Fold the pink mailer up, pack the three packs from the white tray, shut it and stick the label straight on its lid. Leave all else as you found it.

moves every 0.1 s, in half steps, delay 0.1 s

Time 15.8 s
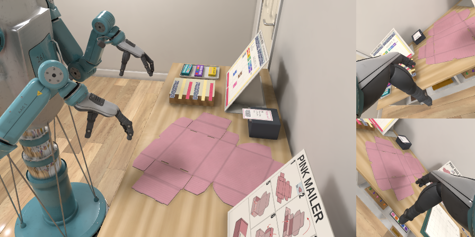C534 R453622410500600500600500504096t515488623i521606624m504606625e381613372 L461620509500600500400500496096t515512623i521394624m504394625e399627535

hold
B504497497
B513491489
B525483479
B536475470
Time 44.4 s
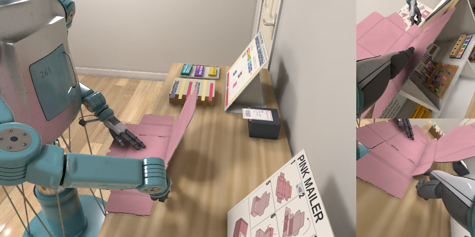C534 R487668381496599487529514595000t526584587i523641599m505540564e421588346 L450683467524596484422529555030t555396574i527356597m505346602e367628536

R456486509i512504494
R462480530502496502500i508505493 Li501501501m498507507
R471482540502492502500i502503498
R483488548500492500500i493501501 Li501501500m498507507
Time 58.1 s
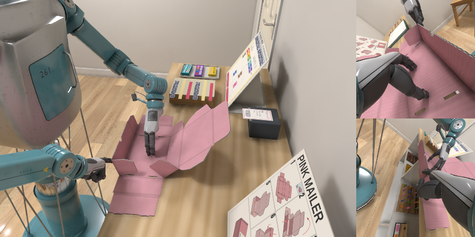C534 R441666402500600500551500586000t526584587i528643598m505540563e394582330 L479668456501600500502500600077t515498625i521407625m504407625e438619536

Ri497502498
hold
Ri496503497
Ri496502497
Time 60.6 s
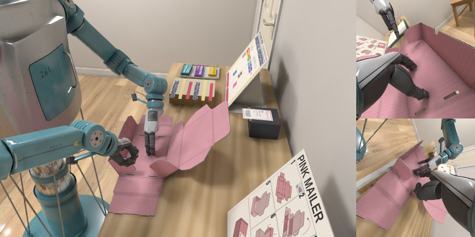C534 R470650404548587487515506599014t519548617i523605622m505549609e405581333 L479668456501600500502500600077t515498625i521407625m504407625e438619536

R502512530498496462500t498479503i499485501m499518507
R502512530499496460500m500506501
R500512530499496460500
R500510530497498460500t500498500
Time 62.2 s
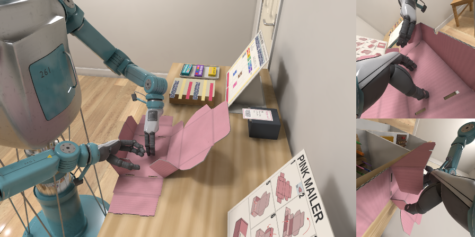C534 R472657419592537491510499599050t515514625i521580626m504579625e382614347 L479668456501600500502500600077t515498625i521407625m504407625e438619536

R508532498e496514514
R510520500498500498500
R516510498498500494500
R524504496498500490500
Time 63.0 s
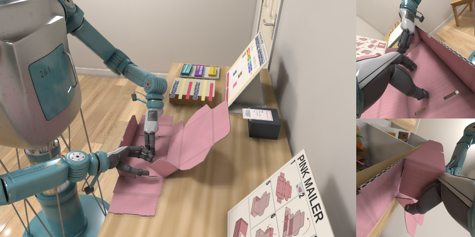C534 R480659418594532490510499599050t515514625i521580626m504579625e383618352 L479668456501600500502500600076t514498625i521407625m504406625e438619536

R532498500498498482500
hold
R512498506498496486500
hold
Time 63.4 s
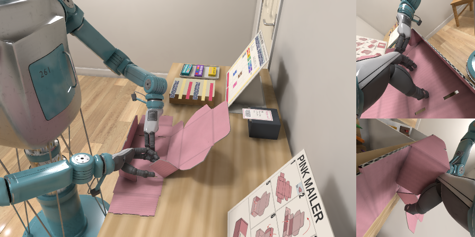C534 R483659416595529489512500599050t515514625i521580626m504579625e383620354 L479668456501600500502500600076t514498625i521407625m504406625e438619536

hold
Rt500501499
Ri500495500m500495500
Rt500500499
Rt500499500i500495499
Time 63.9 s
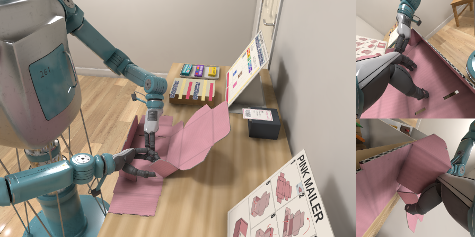C534 R483659416595529488512500599046t515515624i521576626m504576625e383620354 L479668456501600500502500600076t514498625i521407625m504406625e438619536

Ri500494500m500495500
Ri500495500m500495500
Ri500496500
Ri500495500m500495500
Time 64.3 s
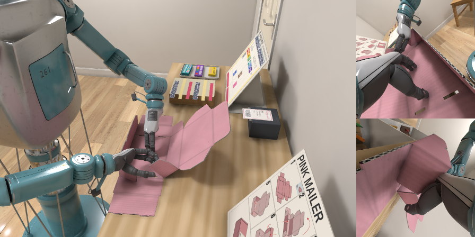C534 R483659416595529488512500599042t515514624i521570625m504570625e383620354 L479668456501600500502500600076t514498625i521407625m504406625e438619536

Ri500495500m500496500
Ri500495500m500496500
Ri500495500m500495500
Ri500495500
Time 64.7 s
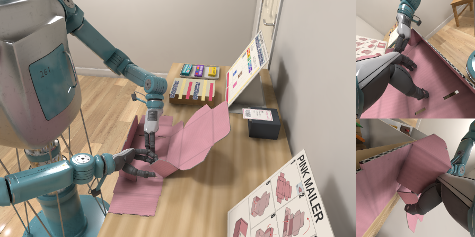C534 R483659416595529488512500599036t515514624i521565625m504565625e383620354 L479668456501600500502500600076t514498625i521407625m504406625e438619536

Ri500495500m500495500
Ri500495500m500495500
Ri500495500m500495500
Ri500495500m500495500
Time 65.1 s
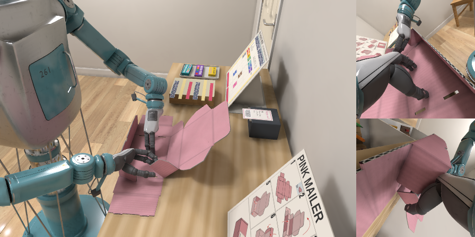C534 R483659416595529488512500599030t515514624i521559626m504559625e383620354 L479668456501600500502500600076t514498625i521407625m504406625e438619536

Ri500494500m500495500
Ri500494500m500495500
Ri500495500m500495500
Rt500504500i500498499m499500500
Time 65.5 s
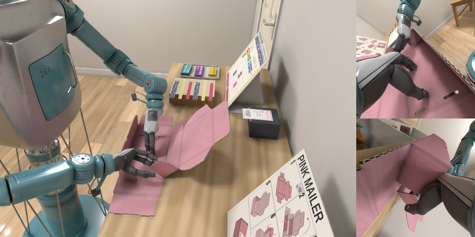C534 R483659416595529488512500599024t515514624i521553626m504554625e383620354 L479668456501600500502500600076t514498625i521407625m504406625e438619536

Rt500510500i499495498m500499499
Rt501516499i499493497m500497499
Rt501516498i499492497m500495498
hold
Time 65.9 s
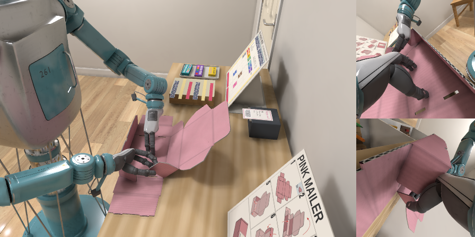C534 R484659415595529489512500599006t516527623i520546623m504551624e383620354 L479668456501600500502500600076t514498625i521407625m504406625e438619536

Rt500509498i500494498m500495499
hold
Rt500508499i499494498m500497500
Rt500509498i499494497m500497499
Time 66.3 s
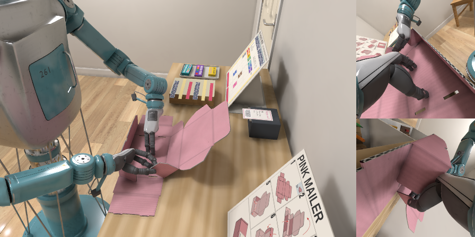C534 R483659415595529489512500599001t516529623i521544623m504546623e383620354 L479668456501600500502500600076t514498625i521407625m504406625e438619536

hold
Rt501509498
R502500516500494490500m500499500
R500508520502494504500
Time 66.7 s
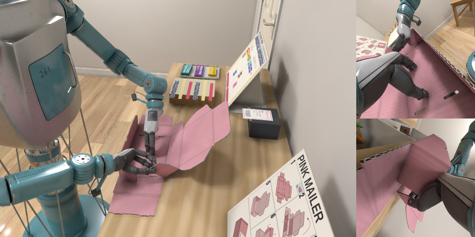C534 R483659416595529489511500599000t515530623i521544623m504544623e384619354 L479668456501600500502500600076t514498625i521407625m504406625e438619536

R498520522504494518500
R496526520506496526500
R492528514504498526500
R494522506502498516500t502511498m501498500
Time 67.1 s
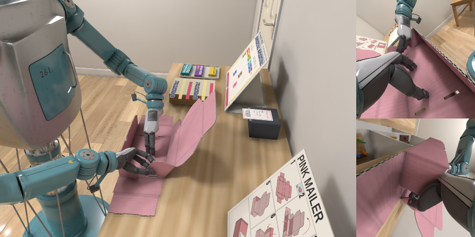C534 R482664418587548492510500600000t515530623i521543623m504544623e397610347 L479668456501600500502500600077t514498625i521407625m504407625e438619536

R498514500
hold
hold
hold
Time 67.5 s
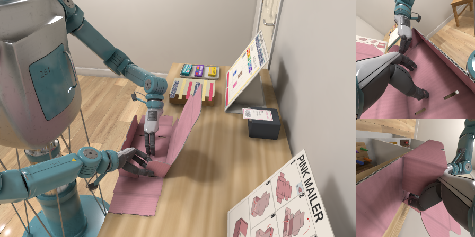C534 R481664419585551492509499600000t515530624i521543623m505544624e399608347 L479668456501600500502500600077t514498625i521407625m504407625e438619536

Rt502510497i500503501m500497498
hold
Ri500507503
Rt502508498i500507503m500495498
Ri500507502
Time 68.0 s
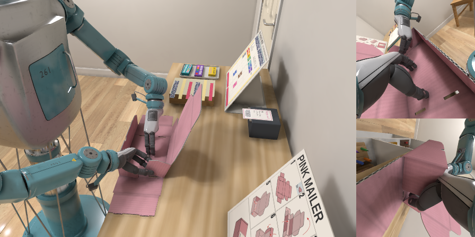C534 R481664419585552492509500600001t515532623i521551626m505546625e399608347 L479668456501600500502500600077t514498625i521407625m504407625e438619536

Ri500505501m500494497
hold
Ri500503501
hold
hold
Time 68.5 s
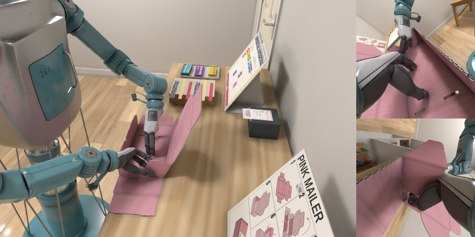C534 R481664419585552493509500600002t515532623i521552626m504545625e399608346 L479668456501600500502500600077t514498625i521407625m504407625e438619536

Ri501509502
Ri501509502
Ri501509502
Ri501509501
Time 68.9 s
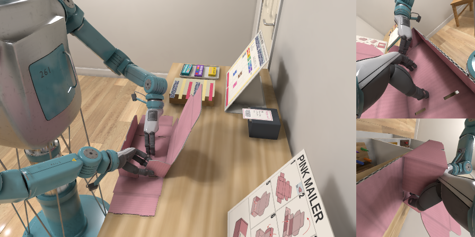C534 R481664419585552493509500600006t515532623i522561628m504545625e399608346 L479668456501600500502500600077t514498625i521407625m504407625e438619536

Ri501509501
Ri501509501
hold
hold
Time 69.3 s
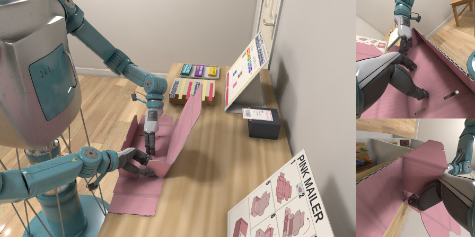C534 R481664419585552492509500600011t515532623i523569629m504545625e399608346 L479668456501600500502500600077t514498625i521407625m504407625e438619536

hold
R500510500500500496500
R498516500500500502500
R496522500500500508500
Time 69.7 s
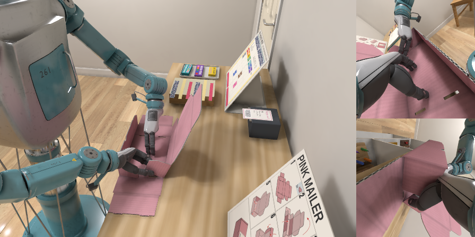C534 R481665419584553493509500600012t515532623i523572629m504545624e400608346 L479668456501600500502500600077t514498625i521407625m504407625e438619536

R496526498500500510500
R494528498502500512500
R494530498502502512500
R494532498502502508500
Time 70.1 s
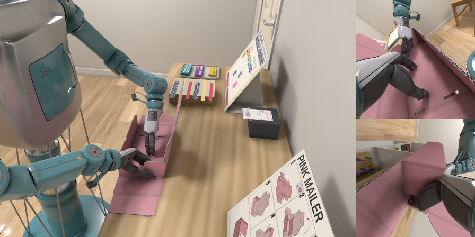C534 R480667419578563493509500600011t515532623i521571629m504545624e405603346 L479668456501600500502500600077t514498625i521407625m504406625e438619536

R494530496500500504500i504508500
R494528496498500502500i506506500
R494528496
Ri506507500
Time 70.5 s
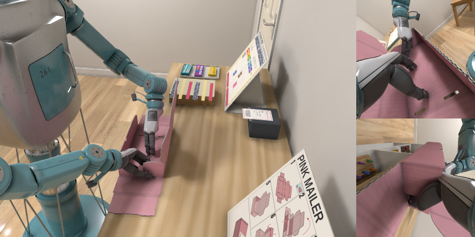C534 R480668419577564494509498600011t515532623i521570629m504545624e406603346 L479668456501600500502500600077t514498625i521407625m504407625e438619536

Ri506507500
Ri506507500 L498514506
L500492510502498502500
L504466516502496502500
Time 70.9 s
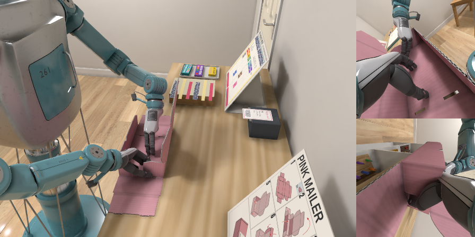C534 R480668420577564494509498600010t515532623i521569629m504545624e406603346 L478668457500600500501500600078t514499625i521407625m504405625e438619537

L510446534502494500500t501502500i500499500
L509446560504494500500
L509458582506496502500
L509470594506496502500
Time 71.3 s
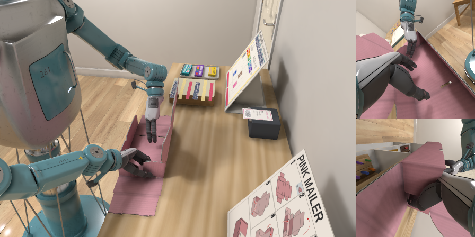C534 R480668420577564494509498600010t515532623i521569629m504545624e405604346 L480657469500600503497497600080t515501625i521406625m504405626e438615547

L511478600506496502500
L509480602508498502500
L511478600508498500500
L511480600508496500500
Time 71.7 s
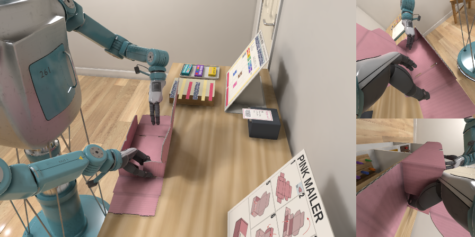C534 R480668420577564494509498600010t515532623i521569629m504545624e405604346 L481652490500600507495493600080t515501625i521406625m504405626e434608561

L511480600508496502500
L513478598506496502500
L527480590506496502500
L545486577506496500500
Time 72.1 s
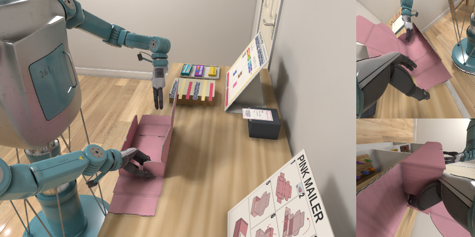C534 R480668420577564494509498600010t515532623i521569629m504545624e405604346 L484648511499599512492488599080t515501625i521406625m504405626e430600572

L569492549506496500500
L584498519504496502500
L584500501502496500500
L574502497
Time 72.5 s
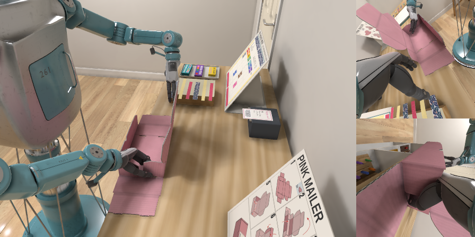C534 R480668420577564494509498600010t515532623i521569629m504545624e405604346 L500646518498599514489486598080t515501625i521406625m504405626e438599567

L548502497500498500500
hold
L504502498
hold
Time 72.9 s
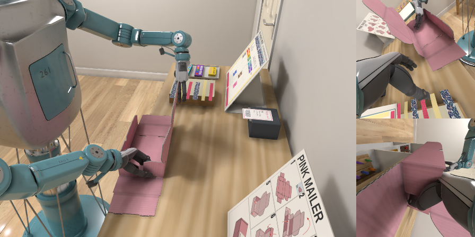C534 R480668420577564494509498600010t515532623i521569629m504545624e405604346 L505646517498599514489486598080t515501625i521406625m504405626e442599562

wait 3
L504504500
hold
L504502498
hold
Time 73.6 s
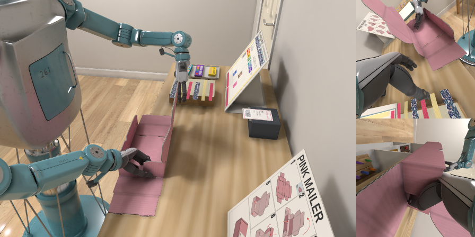C534 R480668420577564494509498600010t515532623i521569629m504545624e405604346 L506647517498599514489486598080t515501625i521406625m504405626e443599562

hold
Lt500496500i500500501m500505500
Lt500482500i501487497m500513500
Lt498474501i502485496m499509502
Lt498474500i502485496m500515498
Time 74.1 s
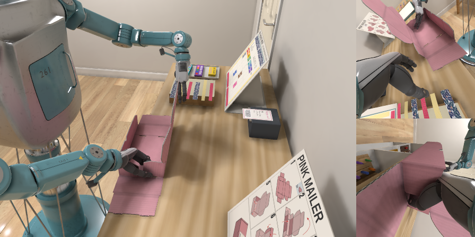C534 R480668420577564494509498600010t515532623i521569629m504545624e405604346 L506647517498599514489486598067t515487625i522396624m504415626e443599562

Lt501471495i502485494m500515497
Lt504471491i502486493m501515497
Lt505472489i502489494m501514495
Lt506474486i501489493m501514495
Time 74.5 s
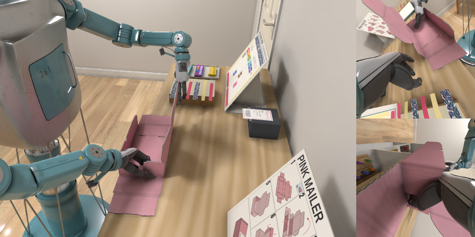C534 R480668420577564494509498600010t515532623i521569629m504545624e405604346 L506647517498599514489486598032t517453618i524379616m504432623e443599562

Lt506477483i501489492m500513494
Lt505479481i501490492m500513493
Lt505482482i501490492m500512493
Lt503486486i501490491m500511492
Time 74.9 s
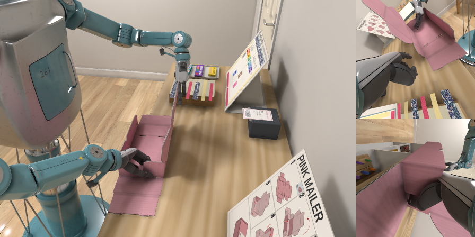C534 R480668420577564494509498600010t515532623i521569629m504545624e405604346 L506647517498599514489486598004t524426598i526367607m505448614e443599562

Lt503490489i501491490m500511491
L502516496i501493492m501510491
L500542488m502509490
L498564480t500499499m500508490
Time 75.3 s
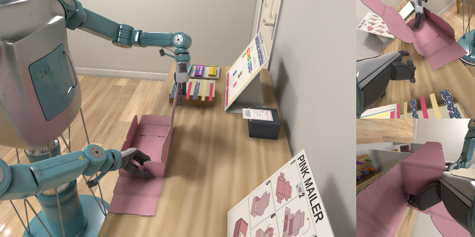C534 R480668420577564494509498600010t515532623i521569629m504545624e405604346 L506650516498599514489486598000t527417587i527357597m505461603e442600561

L496572474500502500500m500508490
L492570470500504498500m499507489
L484566468500506500500m500506489
L472548474m500504490
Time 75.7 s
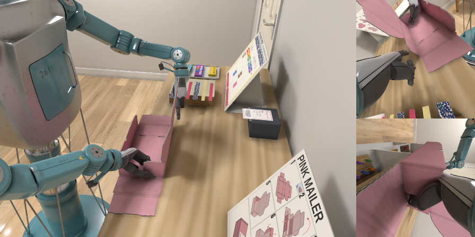C534 R480668420577564494509498600010t515532623i521569629m504545624e405604346 L504665510499599514491486599000t526416587i527357597m505470590e441606556

L456526481500502500500m500502492
L448508487m500500494
L446502483500504500500m500499495
L452502471500506500500m500499495
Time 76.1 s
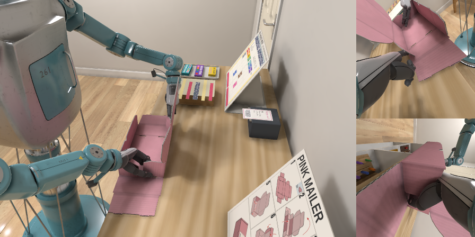C534 R480668420577564494509498600010t515532623i521569629m504545624e405604346 L493668507499599514492486599000t526416587i525356597m505471581e435609560

L465504460500510500500i503500501m500499496
L477504450i504500501m500498496
L485504444i505500500m500498496
L491504440500492500500i504499498m500498496
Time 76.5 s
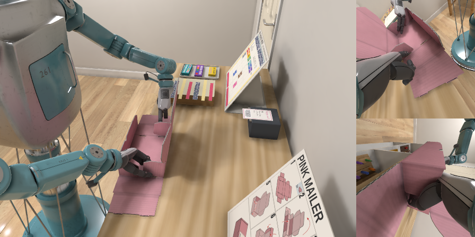C534 R480668420577564494509498600010t515532623i521569629m504545624e405604346 L487669497500599514496486599000t526416587i528357598m505469575e434611558

L495506442500478500500i502496494m500498496
L497506450500468500500i498495494m500498496
L501504458500464500500i494495494m500497496
L502502470500470500500i492495494m500497497
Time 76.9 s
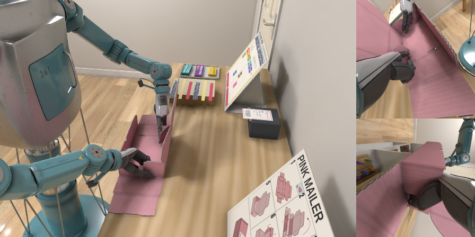C534 R480668420577564494509498600010t515532623i521569629m504545624e405604346 L486669487497599514476486596000t526416587i528355596m505467570e434615553

L504502486i491496494m500497497
L504502496498496500500i494496494m500497497
Li499496494m500497497
Li503496494m500497497
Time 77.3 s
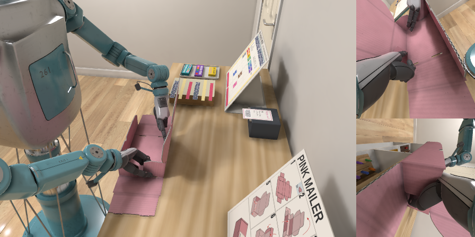C534 R480668420577564494509498600010t515532623i521569629m504545624e405604346 L486670485496599513470486595000t526416587i523352592m505463566e433616552

Li507497494m500497497
Li509499497
L502500502500502500500i509500499m500499499
L500500512502512500500
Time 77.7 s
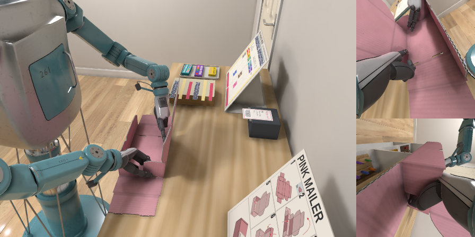C534 R480668420577564494509498600010t515532623i521569629m504545624e405604346 L486669485496599513471487595000t526416587i532352590m505460564e433616552

L502498526502526500500i499499498
L502498538500534502500i492500500
L499496546500534502500i488501503
L483492556500526500500i488500500
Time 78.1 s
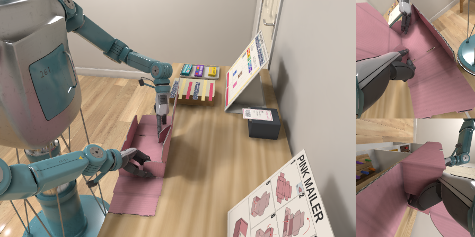C534 R480668420577564494509498600010t515532623i521569629m504545624e405604346 L486669492499599514492486599000t526416587i527353592m505460564e434613556

L469484566500516500500i497501501
L457476577500498502500i502503504
L453468583500482502500i505504505
L447462581500480502500
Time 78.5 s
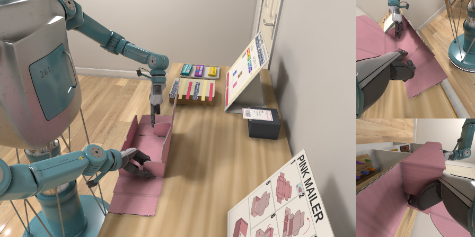C534 R480668420577564494509498600010t515532623i521569629m504545624e405604346 L478663508500599514492486599000t526416587i525355595m505460564e425605571

L439460573500484502500
L421474553502486502500
L410496529502488500500
L422524499500494500500
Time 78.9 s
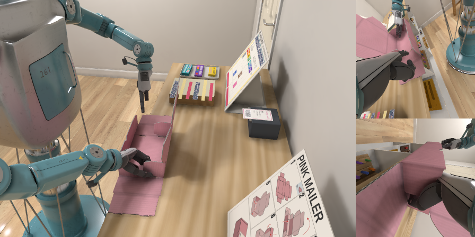C534 R480668420577564494509498600010t515532623i521569629m504545624e405604346 L461658519498599514482486597000t526416587i526357597m505460564e413590586

L448542477498500502500
L488548466500506502500
L524544466500508502500
L548528471500508500500
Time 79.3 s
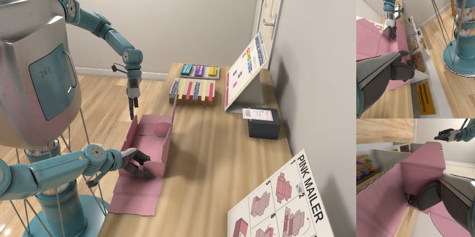C534 R480668420577564494509498600010t515532623i521569629m504545624e405604346 L457667514498599514484486598000t526416587i526357597m505460564e411597582

L560512477500510500500
L564504475500512500500
L564504469500516500500
L559504459502518500500i497500499
